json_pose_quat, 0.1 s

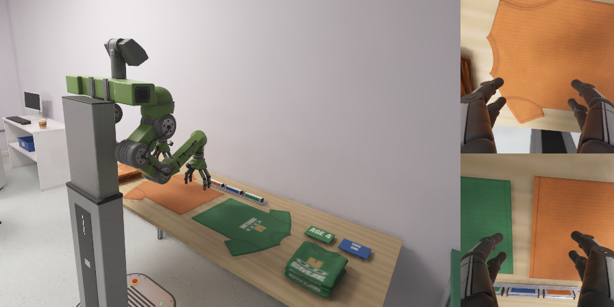R 362 -169 133, 0 0 -100, -9 100 0, 111, tips 18 -63 147, 18 63 147, -18 63 147, -18 -63 147. L 381 146 153, 0 0 -100, 8 -100 0, 110, tips 18 63 147, 18 -63 147, -18 -63 147, -18 63 147. Base. Camera -661 -1125 733, 77 57 -29, 60 -79 6
{"right": {"position": [0.362, -0.169, 0.133], "rotation": [0.002, 0.043, -0.999, 0.000], "gripper": 0.111, "thumb": [0.018, -0.063, 0.147], "index": [0.018, 0.063, 0.147], "middle": [-0.018, 0.063, 0.147], "ring": [-0.018, -0.063, 0.147]}, "left": {"position": [0.381, 0.146, 0.153], "rotation": [0.001, -0.999, -0.042, 0.002], "gripper": 0.110, "thumb": [0.018, 0.063, 0.147], "index": [0.018, -0.063, 0.147], "middle": [-0.018, -0.063, 0.147], "ring": [-0.018, 0.063, 0.147]}, "base": [0.000, 0.000, 0.000]}

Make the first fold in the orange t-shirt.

{"right": {"position": [0.378, -0.168, 0.132], "rotation": [0.002, 0.095, -0.995, 0.000], "gripper": 0.096, "thumb": [0.018, -0.057, 0.147], "index": [0.018, 0.052, 0.147], "middle": [-0.018, 0.052, 0.147], "ring": [-0.018, -0.052, 0.147]}, "left": {"position": [0.403, 0.149, 0.152], "rotation": [0.001, -0.996, -0.095, 0.003], "gripper": 0.095, "thumb": [0.018, 0.057, 0.147], "index": [0.018, -0.052, 0.147], "middle": [-0.018, -0.052, 0.147], "ring": [-0.018, 0.052, 0.147]}}
